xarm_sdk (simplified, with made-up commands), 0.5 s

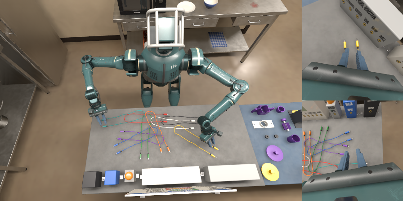R 412 -412 176, 61 19 -77, 29 -96 0, 23. L 547 319 87, 50 39 -77, 64 -77 2, 23. Base. Camera 748 -69 1159, -45 -2 -89, 1 100 -2
right.set_servo_cartesian([412.4, -412.3, 175.7, -179.8, -39.8, 16.8])
right.set_gripper_position(174)
left.set_servo_cartesian([547.4, 319.1, 86.7, 178.3, -39.6, 40.9])
left.set_gripper_position(174)
base.move(0.0, 0.0, 0.0)

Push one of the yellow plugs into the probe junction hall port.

right.set_servo_cartesian([412.3, -412.3, 175.8, -179.7, -39.8, 16.8])
left.set_servo_cartesian([582.7, 302.5, 54.0, 178.3, -39.2, 56.6])
base.move(-0.1, -0.1, 0.0)
